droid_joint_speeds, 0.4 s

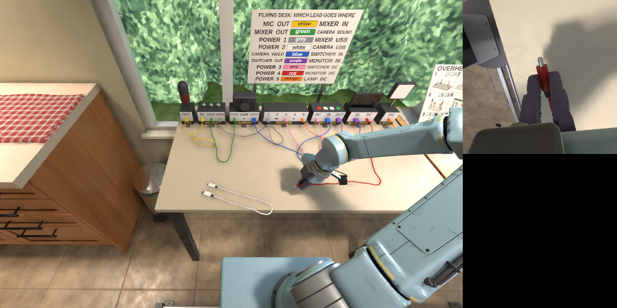R joints 67 44 63 134 -52 40 -76, 397 -63 870, -2 28 -96, 100 4 -1, 10. Torso joints 484. Base. Head 0 49. Camera 17 184 1469, 66 0 -75, 0 -100 0

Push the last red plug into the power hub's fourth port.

[-0.77, -0.13, -0.59, -0.73, 0.02, 0.27, 1.14, 1.00, -0.001, 0.000, 0.000, 0.000, 0.00, 0.00]
